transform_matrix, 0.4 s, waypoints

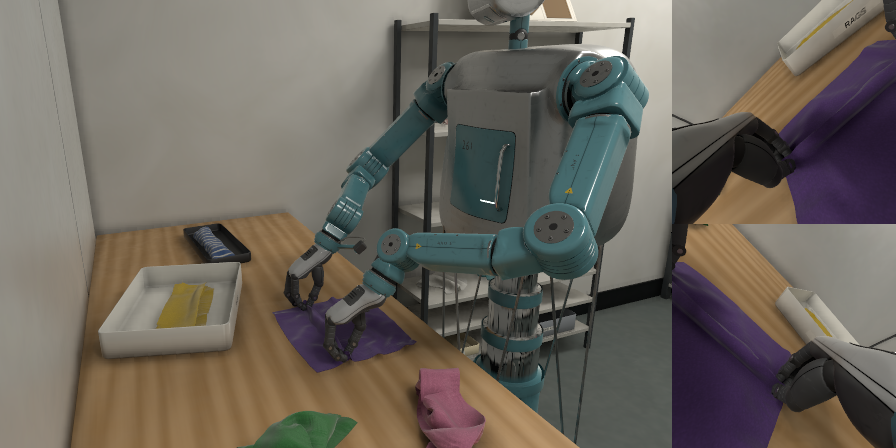R 492 -129 15, 0 0 -100, 100 0 0, 0, tips 17 43 122, 21 56 124, 4 58 124. L 494 105 15, 0 0 -100, -100 0 0, 0, tips 17 -44 121, 21 -57 124, 4 -57 123. Base. Camera 839 913 532, -36 -89 -29, -92 38 -2
right matrix: 0.000 1.000 0.003 0.492 1.000 0.000 0.002 -0.129 0.002 0.003 -1.000 0.015; gripper: 0.000; thumb: 0.017 0.043 0.122; index: 0.021 0.056 0.124; middle: 0.004 0.058 0.124
left matrix: -0.003 -1.000 0.001 0.494 -1.000 0.003 -0.002 0.105 0.002 -0.001 -1.000 0.015; gripper: 0.000; thumb: 0.017 -0.044 0.121; index: 0.021 -0.057 0.124; middle: 0.004 -0.057 0.123
base: 0.000 0.000 0.000

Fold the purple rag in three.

right matrix: 0.001 1.000 0.010 0.490 1.000 -0.001 -0.002 -0.130 -0.002 0.010 -1.000 0.017; thumb: 0.018 0.060 0.115; index: 0.020 0.042 0.118; middle: 0.005 0.051 0.121
left matrix: -0.003 -1.000 0.000 0.492 -1.000 0.003 -0.001 0.105 0.001 0.000 -1.000 0.017; thumb: 0.018 -0.060 0.114; index: 0.020 -0.042 0.118; middle: 0.005 -0.052 0.121
